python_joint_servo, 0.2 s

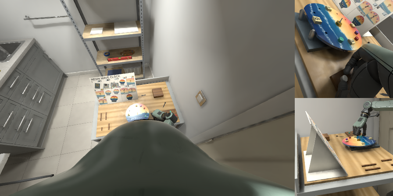R joints 35 -5 91 36 -78 -80, 444 -101 20, 0 0 -100, 76 65 0, 9, tips 22 36 128, 24 76 130, 8 53 89, -13 48 80. Torso joints 822. Base. Camera 99 -3 968, 53 -2 -85, -4 -100 0
arm.servo_j([0.605, -0.080, 1.588, 0.636, -1.360, -1.399])
arm.gripper.move(0.009)
arm.move_thumb(0.022, 0.036, 0.128)
arm.move_index(0.024, 0.076, 0.130)
arm.move_middle(0.008, 0.053, 0.089)
arm.move_ring(-0.013, 0.048, 0.080)
torso.move(0.822)
base.move(0.000, 0.000, 0.000)

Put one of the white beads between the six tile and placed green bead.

arm.gripper.move(0.003)
arm.move_thumb(0.022, 0.040, 0.128)
arm.move_index(0.024, 0.071, 0.130)
